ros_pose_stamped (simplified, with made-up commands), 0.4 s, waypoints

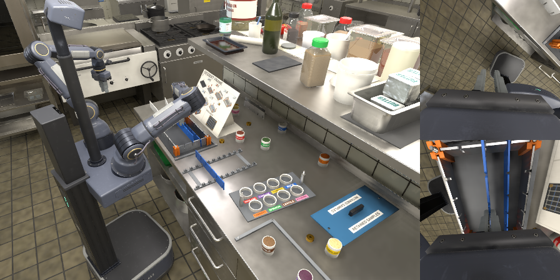R 485 -32 109, 0 0 -100, 97 -25 0, 3. L 260 400 250, 0 0 -100, 30 -96 0, 18. Base. Camera -381 -1156 1009, 57 58 -59, 71 -70 0
right_pose: {position: {x: 0.4847, y: -0.0324, z: 0.1088}, orientation: {x: 0.791, y: 0.612, z: -0.001, w: 0.001}}
right_gripper: {position: 0.0030}
left_pose: {position: {x: 0.2597, y: 0.3996, z: 0.2501}, orientation: {x: 0.989, y: 0.150, z: 0.000, w: 0.002}}
left_gripper: {position: 0.0184}
base: {forward: 0.0000, left: 0.0000, turn_left: 0.000}

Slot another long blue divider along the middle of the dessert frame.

right_pose: {position: {x: 0.4851, y: -0.0329, z: 0.1054}, orientation: {x: 0.794, y: 0.608, z: 0.002, w: -0.002}}
right_gripper: {position: 0.0000}
left_pose: {position: {x: 0.2597, y: 0.3991, z: 0.2503}, orientation: {x: 0.989, y: 0.150, z: 0.000, w: 0.002}}
base: {forward: 0.0001, left: 0.0001, turn_left: -0.001}
